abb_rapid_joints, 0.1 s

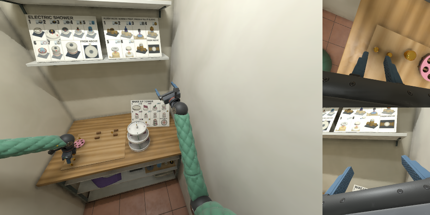R joints 21 -5 -18 117 18 -35 154, 815 48 1395, 85 48 24, 42 -87 26, 110. L joints 78 81 -120 97 -113 62 145, 519 744 906, -14 27 -95, 89 45 0, 36. Torso joints 940. Base. Camera 149 17 1715, 80 6 -59, 8 -100 0
T_ROB_R: MoveAbsJ [21.0,-4.9,-18.1,117.2,17.6,-35.0,154.4], vmax, fine, tool0;
T_ROB_R: g_MoveTo 110.0;
T_ROB_L: MoveAbsJ [78.0,81.0,-120.4,96.9,-112.8,62.3,144.6], vmax, fine, tool0;
T_ROB_L: g_MoveTo 36.2;
Set_torso [939.9];
Set_base [0.0,0.0,0.0];

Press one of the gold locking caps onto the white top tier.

T_ROB_R: MoveAbsJ [21.0,-4.9,-18.0,117.2,17.6,-34.9,154.4], vmax, fine, tool0;
T_ROB_L: MoveAbsJ [77.5,81.1,-120.3,96.1,-112.7,61.9,144.6], vmax, fine, tool0;
